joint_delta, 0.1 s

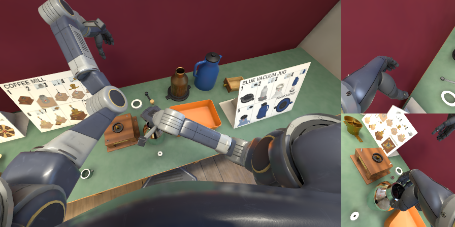R joints 36 20 -92 117 1 -81 28, 353 31 183, 4 -1 -100, 83 56 2, 51, tips 15 12 124, 21 79 125, 4 78 125, -13 74 122, -27 77 110. L joints -12 68 34 56 -11 -83 -34, 703 186 339, 3 -2 -100, -95 32 -4, 82, tips 15 2 124, 21 -95 125, 4 -95 125, -12 -96 122, -28 -96 106. Torso joints 689. Base. Head -10 62. Camera 98 -11 751, 46 -8 -88, -17 -99 0

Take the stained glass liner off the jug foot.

R497501504502502497500484t502529494i499486498m500493498r500499500l500499500 Lt500500500i500500500m500500500r500500500l500500500 B500500500 E500500
